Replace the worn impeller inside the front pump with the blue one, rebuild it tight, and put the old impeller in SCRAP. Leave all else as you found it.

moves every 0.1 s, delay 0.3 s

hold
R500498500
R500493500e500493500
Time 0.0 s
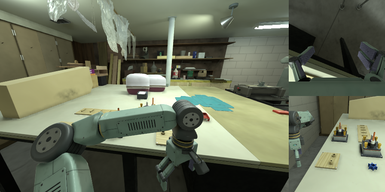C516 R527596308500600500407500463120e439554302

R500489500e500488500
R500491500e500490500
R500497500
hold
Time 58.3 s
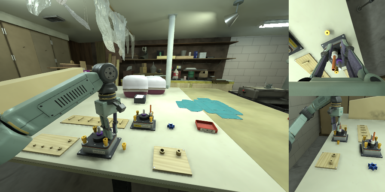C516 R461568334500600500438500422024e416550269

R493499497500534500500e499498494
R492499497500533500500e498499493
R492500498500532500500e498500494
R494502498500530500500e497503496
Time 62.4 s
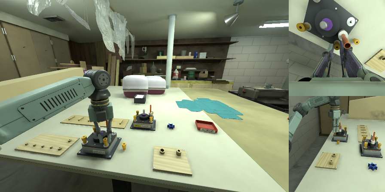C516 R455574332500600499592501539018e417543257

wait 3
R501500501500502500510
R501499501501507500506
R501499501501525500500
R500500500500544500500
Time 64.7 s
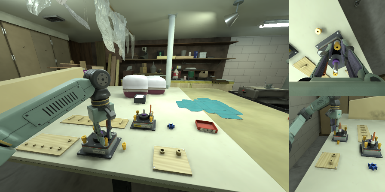C516 R455573332500600500426500433024e413552263

R500500501500533500500
R500500501500510500500
R501500500500480500500e504488492
R501500501500457500500
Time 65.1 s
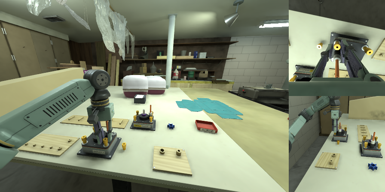C516 R455574332500600500400500506023e412554264

R501500501500447500494
R501500501500446500500
R501500500500446500500e506485490
R501500500500446500500e501496498
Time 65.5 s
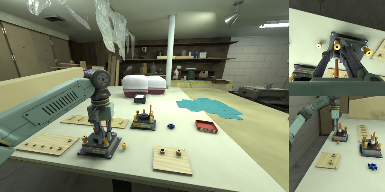C516 R455573332500600500401500484018e414550262

R501500501500446500500e500501502
R501500501500446500500e501500501
R501500501500446500500e501499500
R501500501500446500500e499501501
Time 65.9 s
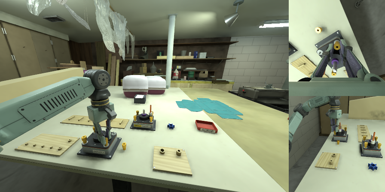C516 R455574332500600500445500416018e416544257

R502500501500446500500e499502502
R502500501501446500500e500500500
R502500501501446500500e500499499
R501500501501445500500e499501501
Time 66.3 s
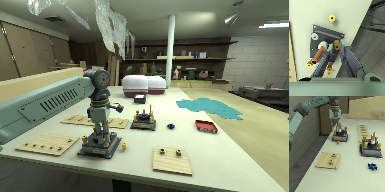C516 R455573332500600500524500403018e416544257

R501500502501445499500e499502501
R501500502501446500500e500500500
R501500502501445500500e501499500
R501500502501449500500e499503502
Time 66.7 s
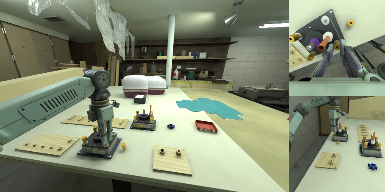C516 R455574332499600499588500452018e416544257

R501500502501468500500e498505503
R501500502501489500500
hold
hold
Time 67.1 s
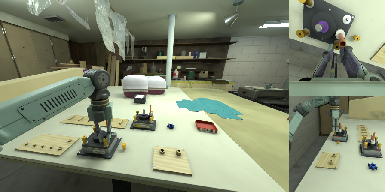C516 R455573332500600499595500530017e416544257

R500500500500500500500
hold
hold
hold
R501500501500502500510
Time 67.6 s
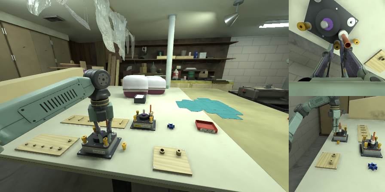C516 R455573332500600500592500540017e416545258

R501500502500506500506
R501500501500524500500
R500500500500543500500
R500500500500553500500
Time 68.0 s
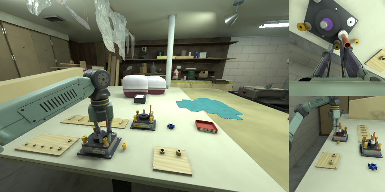C516 R455573332500600500593500537020e416545258

R500500500500553500500e496512508
R500500500500554500500e500499499
R500500499500554500500e501495496
R500500499500553500500e499502501
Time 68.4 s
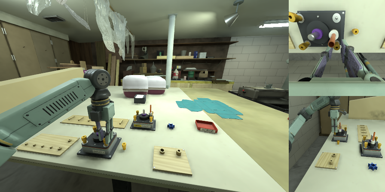C516 R455573332500600500597500474024e413552263

R500500500500553500500e498509507
R500501501500553500500e499507506
R500500500500555500500e500502502
R500499500500554500500e500499500
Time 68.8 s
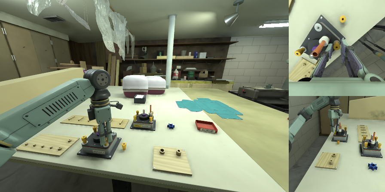C516 R455573332500600500548500412024e413552263

R500500500500553500500e500499500
R500501500500553500500e500500500
R500500500500554500500e500500500
R500500500500554500500e501500501
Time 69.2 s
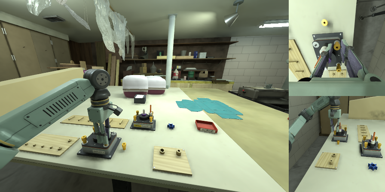C516 R455573332500600500469500405024e412554264

R500500500500555500500e501499501
R500500500500553500500e500499500
R500500500500551500490e500499500
R500500500500533500500
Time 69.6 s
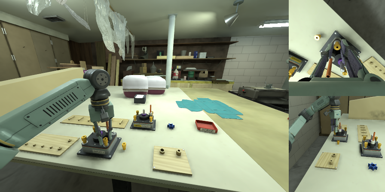C516 R455573332500600500409500458024e412554265

R500500501500509500500
R501500501500481500500e504488492
R501500501500457500500
R501500501500447500500
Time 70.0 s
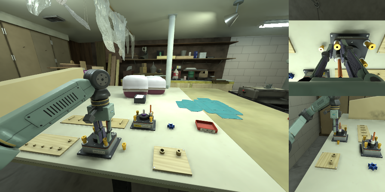C516 R455573332500600500401500516018e412555265

R501500501500445501494
R501500501500445501500e507484490
R501500501501446500500e501497498
R501500501501445500500e499502501
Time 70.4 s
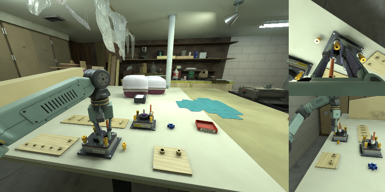C516 R455573332500600500411500455018e415547260

R501500501500444500500e500500501
R501500502500446500500e501499500
R501500502501445500500e500501500
R501500502501445500500e499502501
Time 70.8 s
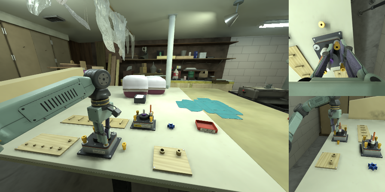C516 R455573332499600500473499404018e416544257

R501500502501444500500e499500499
R501500502501445500500e500499499
R501500502501445500500e499501500
R501500502501446500500e499502500
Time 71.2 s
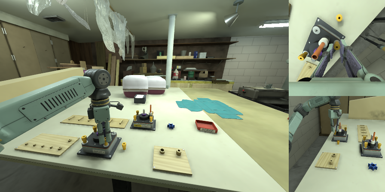C516 R455573332500600499552500415018e416544258

R501500501501445500500e500499499
R501500501501444500500e501498498
R500500501501449501500e499502501
R500500502501468500500e498505504
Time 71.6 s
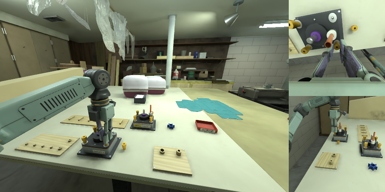C516 R455573332500600499598500480018e416544258

R500500502500488500500
hold
hold
R500500500500500500500
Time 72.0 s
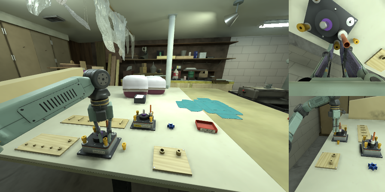C516 R455573332500600500592500539018e416544258

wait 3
R500500501500501500510
R500500501501505500505
R501500501501524500500
R501500500500543500500
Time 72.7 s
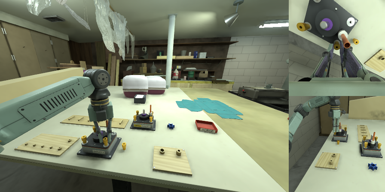C516 R455573332500600499592500539018e416545258

R500500500500552500500
R500500500500554500500e496512508
R500501499500554500500e501498499
R500500499500553501500e501496497
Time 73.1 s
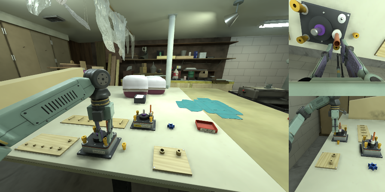C516 R455573332500600500600500495023e414549261

R500500500500553500500e500501502
R500500500500553500500e500501502
R500500500500553500500e500499499
R500500500500553500500e500499500
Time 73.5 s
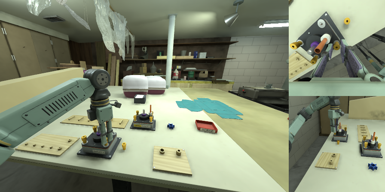C516 R455573332500600500564500423023e413552263

R500500500500554500500e500500501
R500500500500553500500e499506505
R500500500500553500500e499507506
R500500500500553500500e500503504
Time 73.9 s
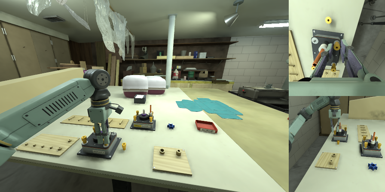C516 R455573332500600500488500401023e413552263

R500500500500553500500e500500501
R500500500500553500500e500500500
R500500500500554500500e500500500
R500500500500551500491e500500500
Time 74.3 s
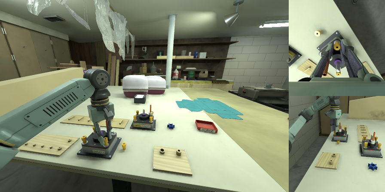C516 R455573332500600500420500441023e413554264

R500500501500532500500
R500500501500510500500e501498499
R501500501500481500500
R501500501500457500500
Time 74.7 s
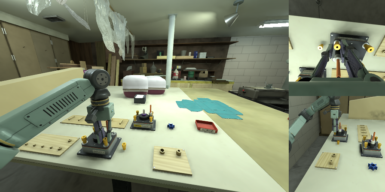C516 R455573332500600500401500512019e412554265

R501500501500447500494e509474482
R500500501500445501500
R500500501500445501500e506486491
R500500501500446500500e500500500
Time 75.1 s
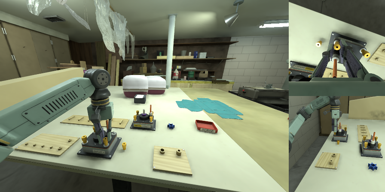C516 R455573332500600500403500475018e414550262

R501500501500446500500e499502502
R501500501500445500500e501499500
R501500501501446500500e501499499
R501500501501445500500e500501501
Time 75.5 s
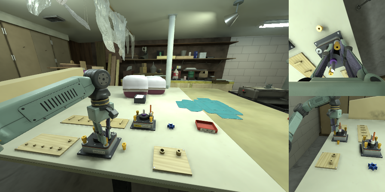C516 R455573332500600499454500411017e416544257

R501500501500445500500e499502502
R501500501500445500500e500500500
R501500501501445500500e500499499
R501500501501445500500e499501500
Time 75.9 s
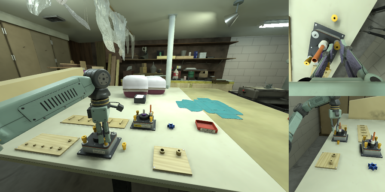C516 R455573332500600500534500406017e417543257

R501500501501446500500e499502501
R501500501500445500500e500500500
R501500501500446500500e501498499
R501500501501451500500e499502501
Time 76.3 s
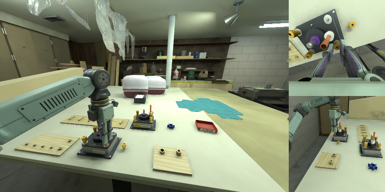C516 R455573332500600500592500461017e416544257

R501500501501469500500e498505503
R501500502500489500500
hold
hold
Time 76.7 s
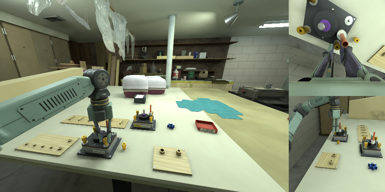C516 R455573332500600500594500535017e416544257

R500500500500500500500
hold
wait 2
R501500501500502500510
R501500501501506500506
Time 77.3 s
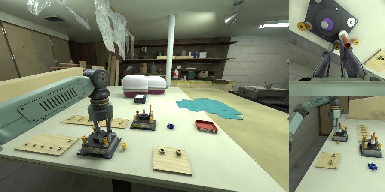C516 R455573332500600499592500540017e416544257

R501500501501524500500
R501500500500544500500
R500500500500552500500
R500500500500554500500e496512509
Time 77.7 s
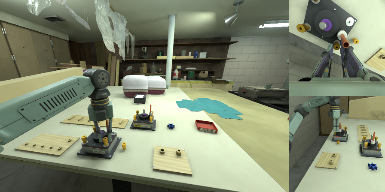C516 R455573332500600500595500531023e416545258

R500501500500554500500e501499500
R500500499500554500500e499503502
R499500500500553500500e498508506
R500501501500554500500e499505504
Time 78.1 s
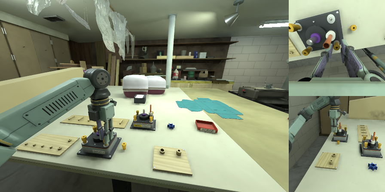C516 R455573332500600500589500455024e413552263

R500500500500554501500e500501501
R500499499500554500500e500499500
R500500500500554500500e500500500
R500500500500554500500e500500500
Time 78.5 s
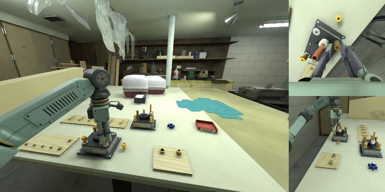C516 R455573332500600500529500404024e413554264

R500500500500553500500e500500500
R500500500500554500500e500499500
R500500500500554500500e500500500
R500500500500553500500e500500500
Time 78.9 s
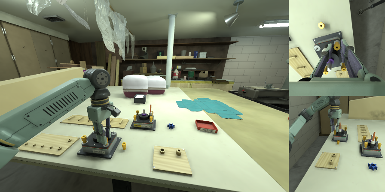C516 R455573332500600500450500413024e413554264

R500500500500554500500e500500500
R500500500500550500490e500500500
R500500501500532500500
R501500501500510500500e501498499
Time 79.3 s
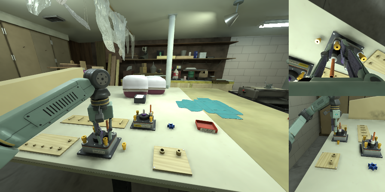C516 R455573332500600500402500478024e413554264

R501500501500481500500
R501500500500457500500
R500500500500446500500e509474481
R501500500500447500494
